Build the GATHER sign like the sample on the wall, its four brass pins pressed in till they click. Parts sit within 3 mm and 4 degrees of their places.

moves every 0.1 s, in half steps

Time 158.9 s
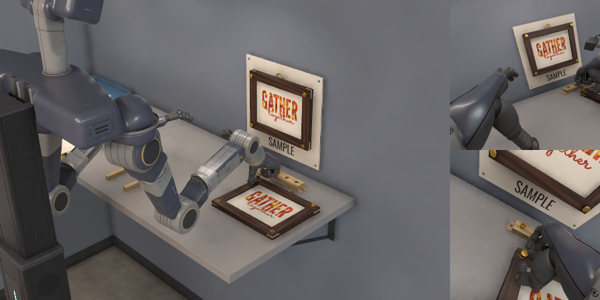C527 R520760692489598518574496568014t517526606i517568608m506544573r490540562l478540556e461732605 L455736717571571499441559445096t515536606i521371607m504370608r488369604l469375583e367742641

R498494499r500500502l501500502
R498476499
R500460500r500500502l500500502
R512470513r500500502l500500502
R521492523
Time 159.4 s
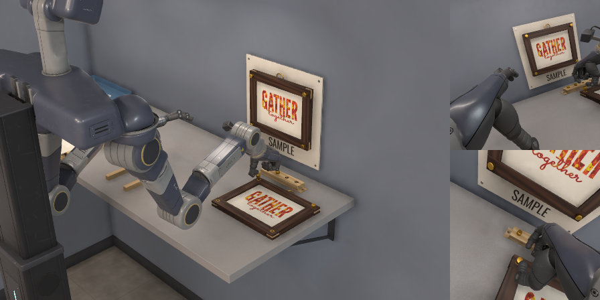C527 R522754694489598518574496568015t517526606i517568608m506544574r490540565l478540559e463731607 L455736717571571499441559445096t515536606i521371607m504370608r488369604l469375583e367742641

R515510517
R505520505
R497524497
R495530495t500500501
R493538496
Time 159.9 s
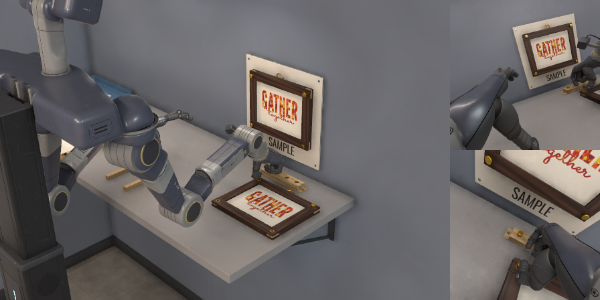C527 R523758696489598519574495567013t517528604i517568608m506544574r490540566l478540559e464729608 L455736717571570499441559445096t515536606i521371607m504370608r488369604l469375583e367741641

R493538498t500499503
R493538498t500497504
R495536497
Rt501495506
Rt501494507
R495532497t501494508
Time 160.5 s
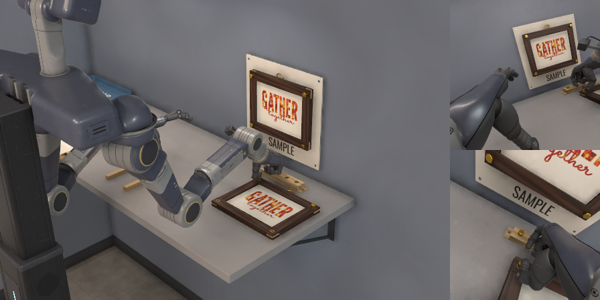C527 R523758696489598519574495567011t517529602i517568608m506544574r490540566l478540559e464730608 L455736717571570499441559445096t515536606i521371607m504370608r488369604l469375583e367742642

R497520497t501493508
R498508499t501493508
R498502499t500492508
R495502497t500493507
R493512496t500494505
